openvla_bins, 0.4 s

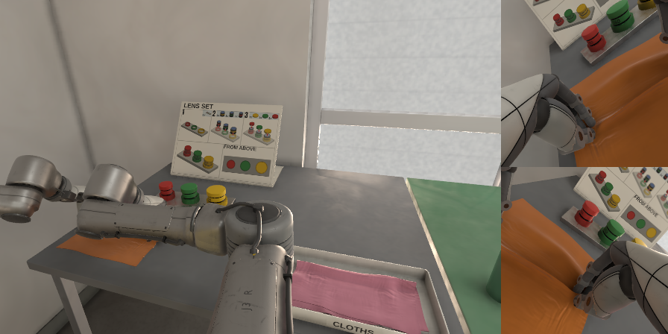R -265 180 763, 2 91 41, 29 -40 87, 0, tips 17 41 134, 26 57 135, 7 59 135, -11 44 67. L -436 162 816, 3 91 41, -30 40 -86, 1, tips 17 -41 133, 25 -57 135, 7 -58 134, -11 -44 68. Base. Camera 1338, -2 -92 -40

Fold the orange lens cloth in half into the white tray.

127 101 117 127 130 127 0 128 129 127 128 127 128 128 127 128 128 129 125 126 101 117 126 128 128 0 128 127 128 128 129 127 128 128 128 128 127 124 128 128 128
